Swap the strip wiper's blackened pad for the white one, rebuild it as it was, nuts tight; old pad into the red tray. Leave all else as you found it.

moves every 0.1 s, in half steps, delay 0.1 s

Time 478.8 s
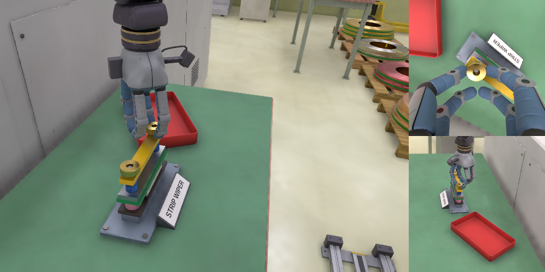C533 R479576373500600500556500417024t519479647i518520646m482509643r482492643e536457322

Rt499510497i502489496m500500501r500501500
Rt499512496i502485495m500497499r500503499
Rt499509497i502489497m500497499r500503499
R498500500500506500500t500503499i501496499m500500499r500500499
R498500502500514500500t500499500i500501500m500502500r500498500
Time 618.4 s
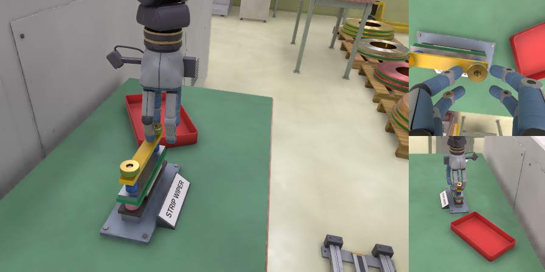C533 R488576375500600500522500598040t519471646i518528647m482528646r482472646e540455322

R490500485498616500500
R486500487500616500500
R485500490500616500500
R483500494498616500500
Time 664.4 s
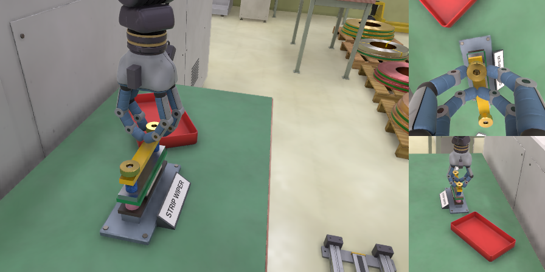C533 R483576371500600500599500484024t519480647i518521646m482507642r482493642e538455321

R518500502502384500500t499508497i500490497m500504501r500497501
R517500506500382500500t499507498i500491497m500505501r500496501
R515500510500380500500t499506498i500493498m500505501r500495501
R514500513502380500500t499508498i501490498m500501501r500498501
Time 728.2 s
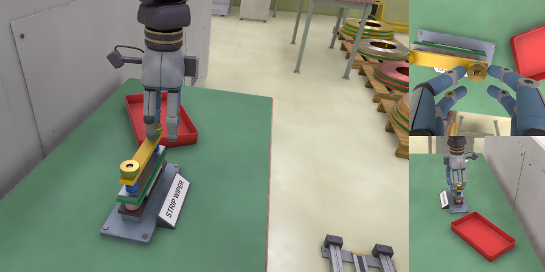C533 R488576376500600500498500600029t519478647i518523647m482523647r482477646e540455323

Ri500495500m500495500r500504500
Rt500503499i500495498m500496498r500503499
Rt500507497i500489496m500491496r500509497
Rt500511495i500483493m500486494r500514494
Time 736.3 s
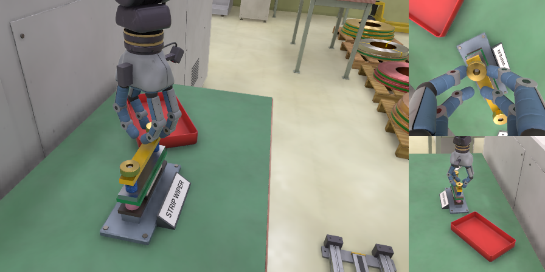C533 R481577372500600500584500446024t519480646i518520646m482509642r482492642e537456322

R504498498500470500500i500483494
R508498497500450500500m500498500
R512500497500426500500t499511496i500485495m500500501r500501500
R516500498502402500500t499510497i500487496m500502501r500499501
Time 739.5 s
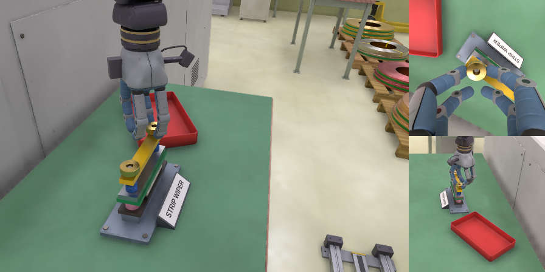C533 R479576373500600500556500417024t518480647i518520646m482512644r482489644e536457322

Rt500510497
hold
Rt500511497i500487496m500498500r500502500
R500500500500504500500t500506498i500493498m500499500r500501500
R500500500500508500500t500500499i500500501m500501500r500499500
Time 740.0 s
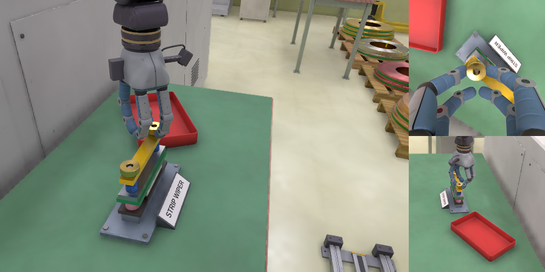C533 R480576373500600500558500418024t519480647i518520646m482510643r482491643e536457322

R498500502500520500500t500499500i500501500
R498500504500534500500i500501500m500502500r500498500
R497500508500558500500t500499500i500501499m500502500r500498500
R497500512500588500500i500501499m500502500r500498500
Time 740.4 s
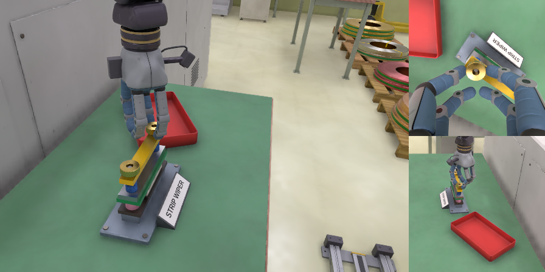C533 R479576374500600500542500409028t519477647i518521647m482511643r482490643e536457323

R498500516498608500500t500496500i500505500m500506501r500494501
R500500518498614500500t500493499i500507500m500513502r500487502
R504500518498614500500t500495500m500513503r500486503
R508500515500614500500t500498499i500503500m500511502r500488502
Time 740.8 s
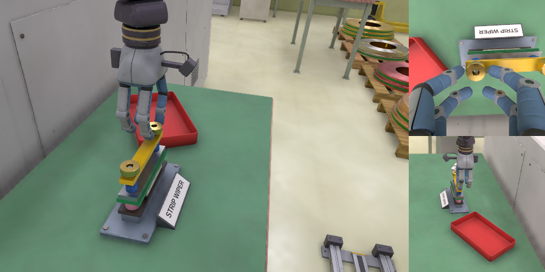C533 R479576377500600500461500408040t519471647i518527646m482521645r482480645e535458325

R512500515500614500500r500493502
R514500513498614498500r500496501
R515500508498616500500m500502500
R515502504500616500500
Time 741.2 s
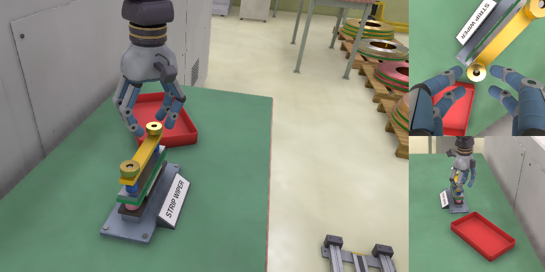C533 R482576380500600500407500464040t519472646i518528646m482527646r482473646e536458326

R518500502500614500500
R518502500498614500500
R518500496498616500500
R515500490498616498500
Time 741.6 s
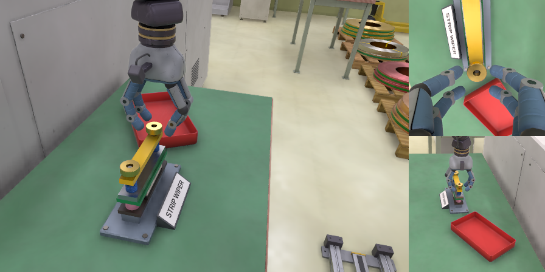C533 R485576380500600500410500543040t519472646i518528646m482528646r482472647e538457325

R513498488500614498500
R509500487500614500500
R507500487500590500500
R503500494498548500500
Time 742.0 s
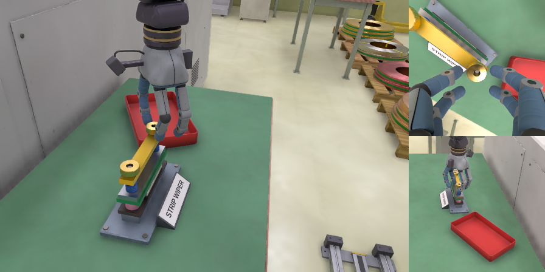C533 R487576377500600500463500593040t519472646i518528646m482528646r482472647e540456324

hold
R500500500500502500500
hold
R500500500
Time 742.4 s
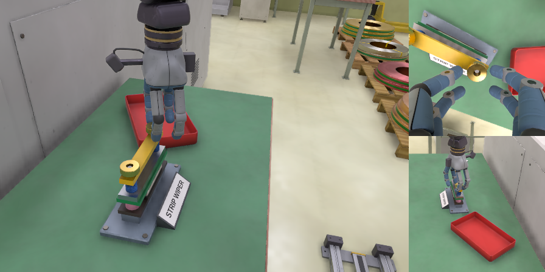C533 R488576377500600500470500595040t519472646i518528646m482528646r482472647e540456324

Rt500502500i500497500m500498500r500503500
Rt500506500i500494500m500494500r500505500
Rt500509500i500491500m500491500
Rt500504500i500496500m500496500r500505500
Rt500504500i500496500m500496500r500505500
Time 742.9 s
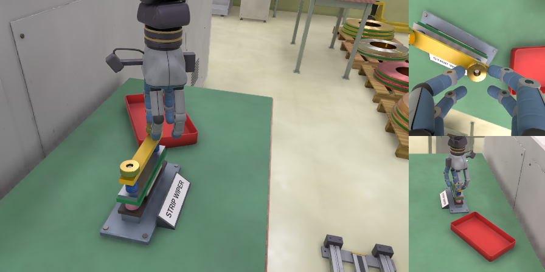C533 R488576377500600500469500595030t519477646i518523646m482523646r482476646e540456323

Rt499499501i500501500m500497501r500505500
Rt499504499i500493498m500495499r500505498
Rt500508498i500487496m500490497r500509497
Rt500506498i500490497m500494498r500505498
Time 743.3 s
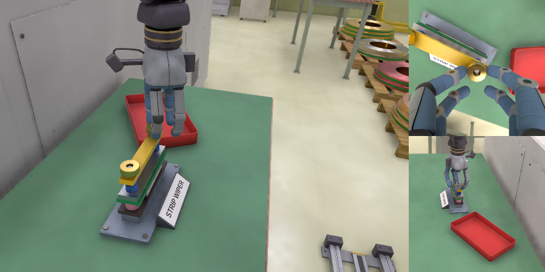C533 R487576377500600500469500595027t518479646i518522646m482518646r482482646e540456323

Rt500507498i500489497m500494498r500505498
R500500500500494500500i500489497
R500500502500484500500i500488497
R498500504500468500500t500507498r500502500
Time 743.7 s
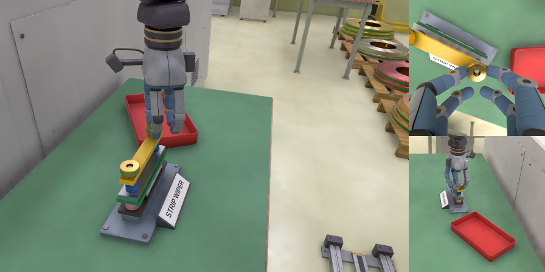C533 R487576377500600500467500594025t518480646i518521646m482511644r482488643e540456324

R497500506500450500500t500508498i500487496m500498500r500502500
R493500509500426500500t500509497i500485495m500497499r500504499
R491500511502402500500t500510496i500484494m500495498r500505498
R487500510502388502500
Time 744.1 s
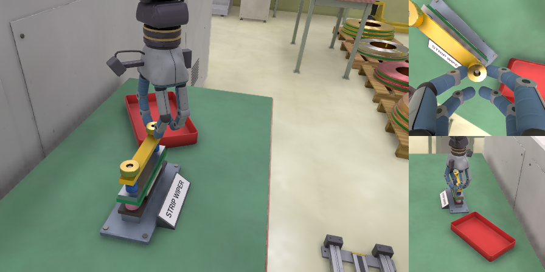C533 R486576379500600500432500574024t519480646i518521647m482509643r482491643e539457325

R485500508500382502500t499509497i500484495m500498499r500502499
R483500508500380500500i500486495m500501500r500500501
R482500504502380500500
R482498500502380500500
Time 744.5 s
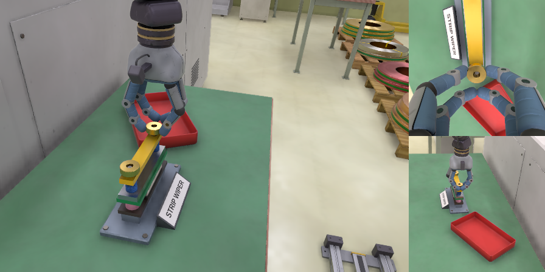C533 R483576380500600499400500501023t519480646i518519646m482508642r482492643e537458326

R482498498502380502500t499509497i501488496
R483500492502380502500i501488496r500499499
R485500490502382502500t499508497i501489497m500501501r500498500
R490500485502382500500t499507498i501491498m500503502r500496501
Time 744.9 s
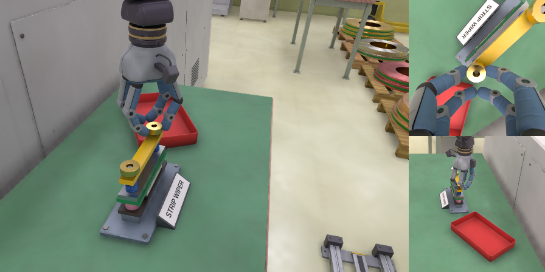C533 R480576379500600500432500427024t519479647i518520646m482508642r482492643e536458325

R492498485500380500500t499509497i501488496m500500501r500499500
R496500482500380500500t499511496i501486495m500497499r500503499
R500500482500380500500t499508497i501490497m500501500r500499500
R500500482502394502500t499509497i501489496m500500499r500499500
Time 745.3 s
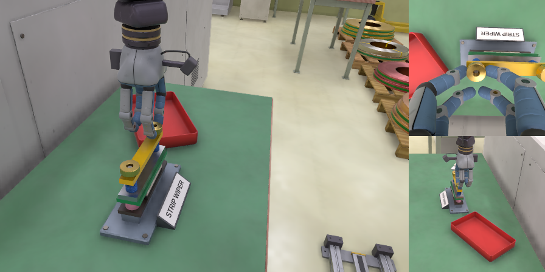C533 R479576376500600500508500400024t519480646i518520646m482508643r482491643e535458323

R505500487502416500500t499505498i501494498m500506501r500494502
R505500491500444500500t499508498i501491497m500502501r500498501
Rt500506498i501493498m500504501r500497501
R500500498500492500500i501493498
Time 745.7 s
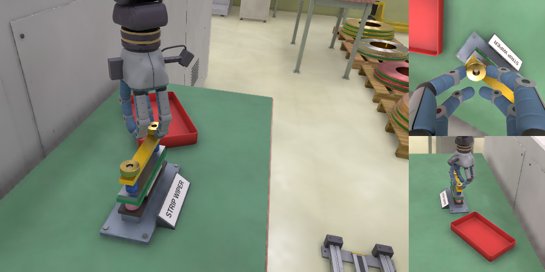C533 R480576373500600500555500417025t518479646i518520646m482511643r482488644e536457322

Rt500507498i501492498m500501500r500499500
Rt500508497i501491497m500498499r500502499
R500500500500504500500t500504499i501495499m500499500r500501500
R500500502500510500500t499500500i500499500
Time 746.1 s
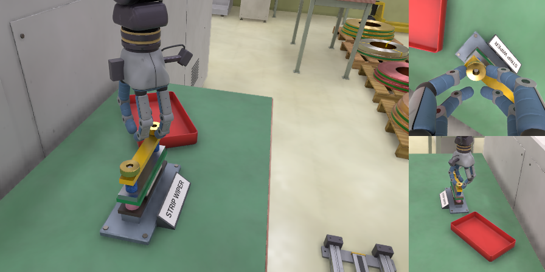C533 R480576373500600500558500419025t519479646i518520646m482512644r482488644e536457322

R498500502500520500500t500499500i500501500m500501500r500499500
R496500504500534500500t500499500m500502500r500498500
R497500508498560500500t500499500i500501500m500503500r500497500
R498500514498588500500t500499500i500501500
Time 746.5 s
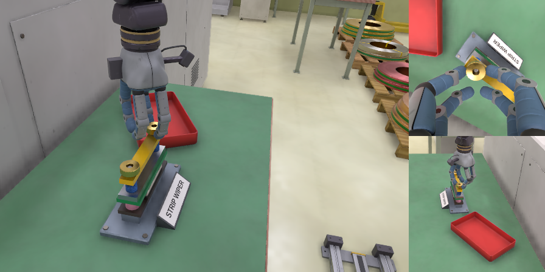C533 R479576374500600500547500411028t519477647i518521647m482513644r482487644e536457322

R498500516498608500500t500495500i500505500m500506501r500494501
R500500516500614500500t500494500i500507500m500511502r500489502
R504500518500616500500t500496500i500505500m500511502r500489502
R508500517500616500500i500503500m500509502r500491502
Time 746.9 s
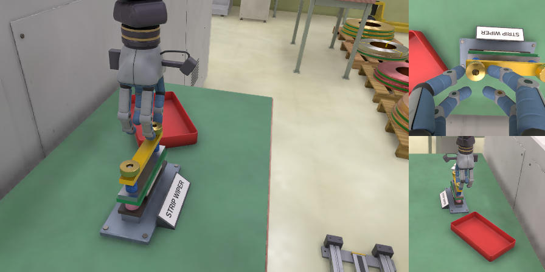C533 R479576377500600500470500405038t519472647i518526647m482521645r482479645e535458325

R512500515498616500500
R513500511498616500500m500503501
R515500508498616498500
R517500504500616498500r500499500
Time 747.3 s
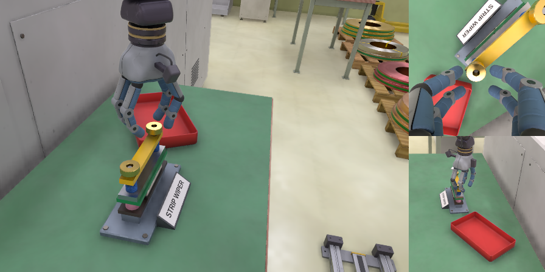C533 R481576380500600500410500457040t519472647i518528647m482527647r482473647e536458326

R518502502500616500500
R518500498500616500500
R518500496498616500500
R515500492498616500500
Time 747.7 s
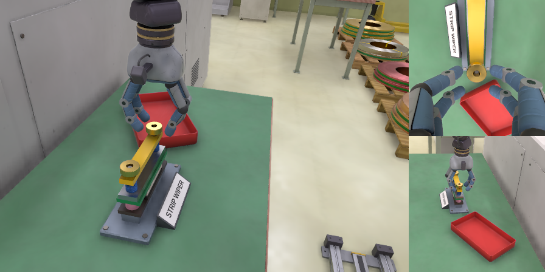C533 R484576380500600500403500526040t519472647i518528647m482528647r482472647e538457325

R513500488500616500500
R508500485500616500500
R506500483498616500500
R504502483498616500500
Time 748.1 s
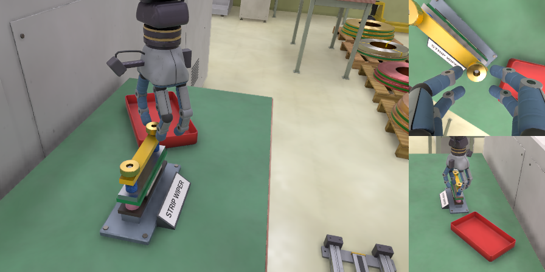C533 R487576377500600500462499592040t519472647i518528647m482528647r482472647e540456323

R502500484498616498500
R498500482498616498500
R494500483500616500500
R490500485500616500500
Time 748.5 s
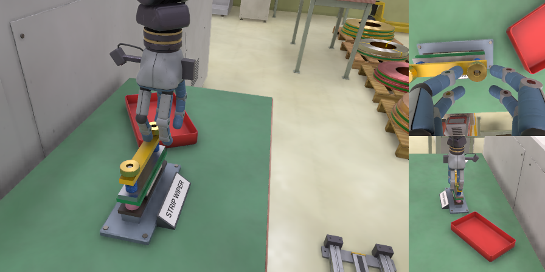C533 R487576374500600500541500591040t519472647i518528647m482528647r482472647e540455322

R486500487500616500500
R485500490498616500500
R483500494498616500500
R484500498498616500500
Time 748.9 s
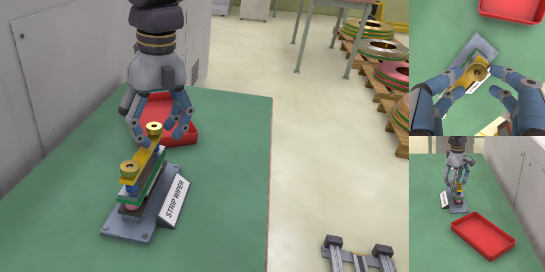C533 R485576371500600500594500533040t519472647i518528647m482528647r482472647e539455321

R482502500500616500500
R484500502500616498500
R486500504498592498500
R492500503498548500500
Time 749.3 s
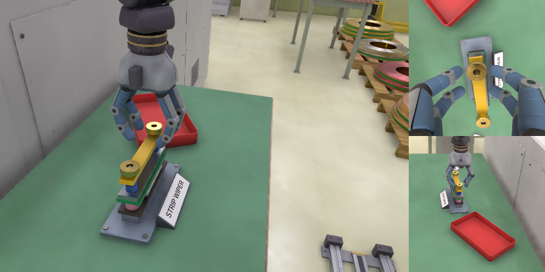C533 R481576372500600500589500455040t519472647i518528647m482528647r482472647e537456321

hold
hold
hold
Rt500504500i500496500m500496500r500503500
Rt500506500i500495500m500495500r500505500
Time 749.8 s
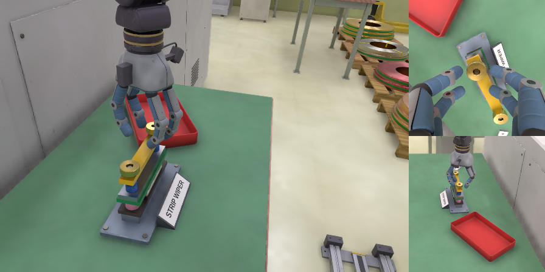C533 R481576372500600500583500445040t519472647i518528647m482528647r482472647e537456322

Ri500495500m500495500
Rt500506500i500495500m500495500r500505500
Rt500505500i500495500m500495500r500505500
Ri500495500r500505500
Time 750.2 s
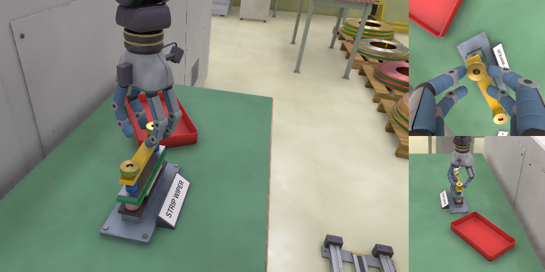C533 R481576372500600500583500445028t519478647i518522647m482522647r482477647e537456322

Rt500503499i500496499m500496499r500503499
Rt500508497i500490496m500491497r500508497
Rt500512495i500484494m500486494r500513495
Ri500483494
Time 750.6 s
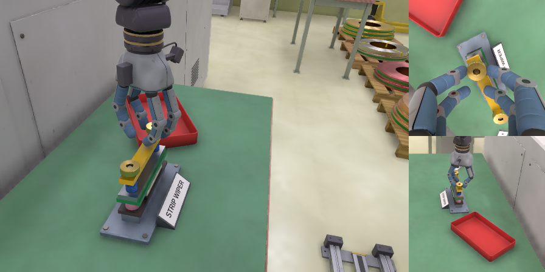C533 R481576372500600500583500445025t519480647i518521647m482515645r482484645e537456322

R502500500500496500500t500513495i500482493m500490496r500510496
R504498500502486500500i500482494m500496499r500505499
R506498499502470500500t500512496i500483494m500498500r500502499
R508498497500450500500i500485495m500500501r500501500
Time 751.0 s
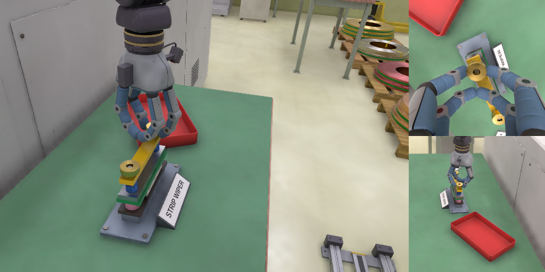C533 R481576372500600500587500451024t519480647i518520646m482506642r482493642e537456321

R512498497500426500500t500510497i500487496m500501501r500499501
R516498498500402500500t499509497i500488496m500502501r500498501
R516500500502388500500t499508497i500490497m500503501r500497501
R516500502502382500500t499508497i500491497m500504501r500496501
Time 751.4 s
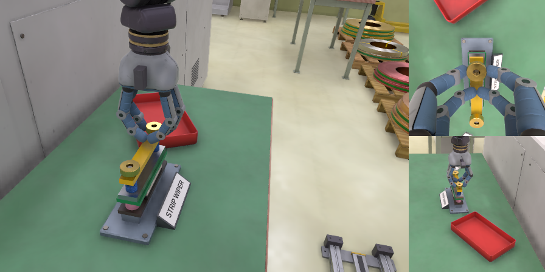C533 R483576372500600500600500494025t519480647i518520646m482507643r482492643e538455321

R517500506502382500500t500505499i500495499m500507502r500493502
R514500513500380500500t500506498i500492498m500504501r500496501
R512500515500380500500t500508498i500488497m500499500r500501500
R510500515500382502500t499509497i500486495m500495498r500505498
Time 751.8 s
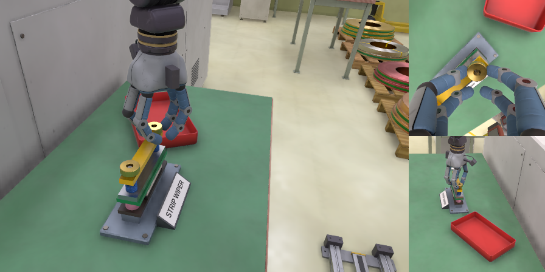C533 R486576373500600500572500569025t519480647i518521647m482513644r482486644e540455321

R508500515500382500500t499510497i500485495m500493498r500506498
R502500518502382500500t499508497i501488496m500498499r500502499
R498500518502380500500
R498500516500380500500i501490497m500503501r500498501
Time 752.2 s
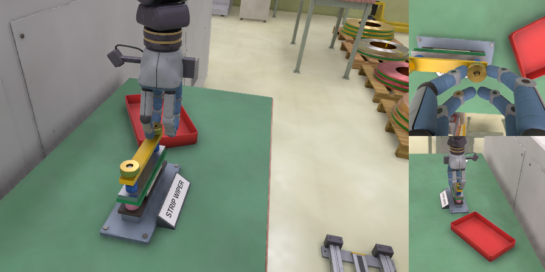C533 R487576376500600500488500599024t519480647i518521647m482508643r482491643e540455323

R492500515500380500500t499507498i501491497m500503501r500497501
R489500513502382500500i501491497m500503501
R487500512502382500500t499506498m500503501r500497501
R483500508500380500500i501491498
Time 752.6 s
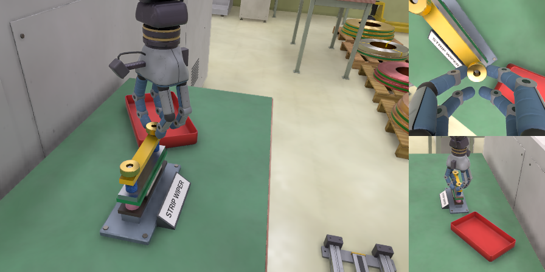C533 R486576379500600500419500558025t519480647i518521647m482511644r482488644e538457325

R483498508500380500500t500507498i501490497m500499500r500501500
R482500500500382502500t500506498i501492498m500501500r500499500
R482498498502382502500i501493498
R481500496502382502500t499507498i501492498m500500501
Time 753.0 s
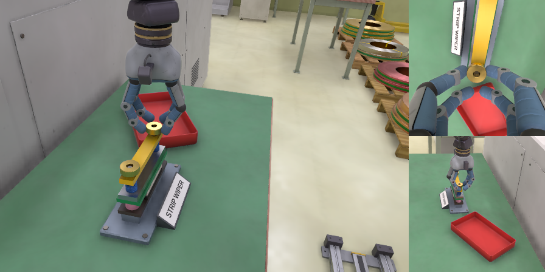C533 R482576380500600500402500480025t519480647i518520647m482512644r482487644e537458326

R485500490502380500500t499506498i501494498m500502501r500498501
R484500488502380500500t499508498i501492498m500499500r500500501
R490500483502382500500t500506498i501494498m500501500r500499501
R490500485500382502500i501493498
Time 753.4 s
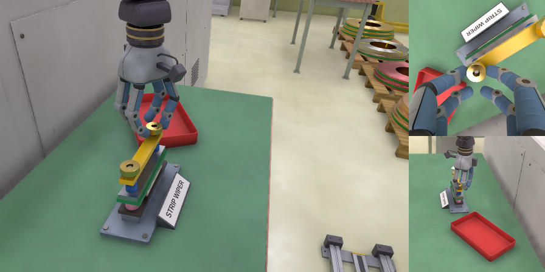C533 R480576378500600500441500420025t519479647i518520647m482513645r482486645e535458325

R496500482500382500500t499507498i501493498m500499500r500501500
R500500482500382500500t499506498i501495498m500501500r500499500
R502500482502394500500t499507498i501493498
R504500485500416500500i501493498m500499500r500500499
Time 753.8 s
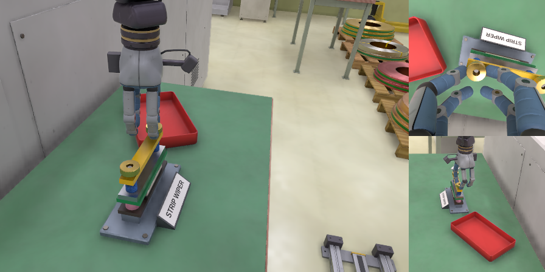C533 R479576375500600500528500404025t519479647i518521646m482513645r482486645e536457323

R503500492500444500500i501493498m500500501
R504500498500474500500t500508497i501491497m500498499r500502499
Rt500509497i501491497m500498499r500503499
Ri501491497
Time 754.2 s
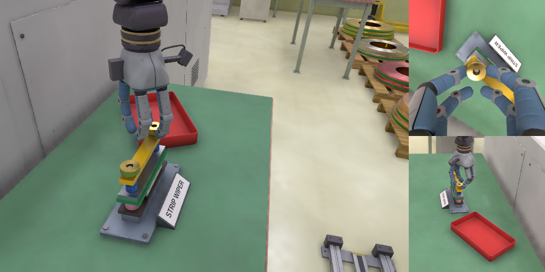C533 R480576373500600500558500419025t519479647i518520646m482512645r482486644e536457322

Ri501490497m500498499
R500498500500502500500t500504499i501495499m500499500r500500501
R500498500500508500500t500499500i500499500m500501500r500499500
R498500502500520500500i500501500r500498500
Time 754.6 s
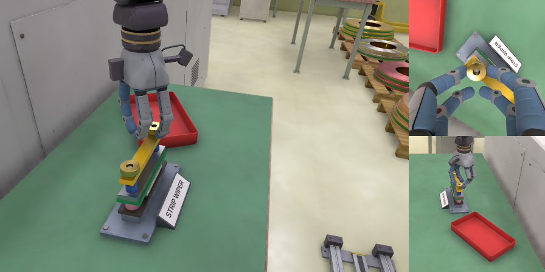C533 R480576373500600500557500418025t519479647i518520647m482511644r482488644e536457322

R496500504500536500500m500503501r500498500
R497500508500558500500t500500499i500501500r500497501
R497500512498586500500t500499500i500501500m500503501
R500500516498604500500t500495499i500505499m500506500r500494500
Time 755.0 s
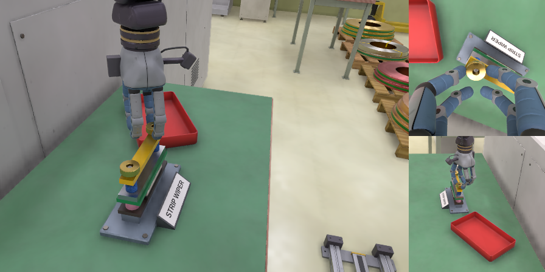C533 R479576375500600500520500402029t519477647i518522647m482513645r482485645e535457323

R500500518498612500500t500493500i500507500m500512501r500489501
R504500516500612500500t500495499i500506500m500512501r500489501
R508502515500614500500t500498500m500510502r500491502
R512500513500614500500t500501500i500501500
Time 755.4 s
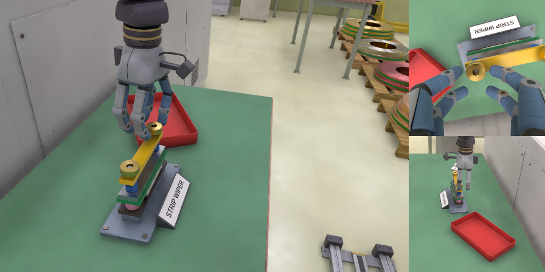C533 R480576378500600500445500417041t519471646i518528646m482525646r482475646e536458325

R512500513498612500500
R513500509498612500500
R517500506498612498500r500499500
R518500502498612498500
